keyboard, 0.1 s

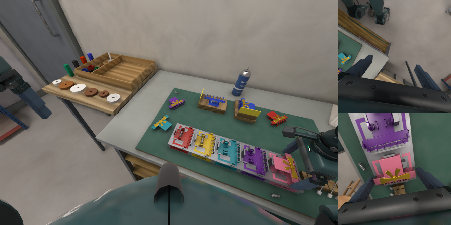R 398 417 158, 1 100 1, 37 -2 93, 110. L -343 205 199, 0 100 0, -100 0 0, 110. Base. Head 0 46. Camera 1310, 0 72 70, 100 0 0

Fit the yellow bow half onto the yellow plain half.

R> r6
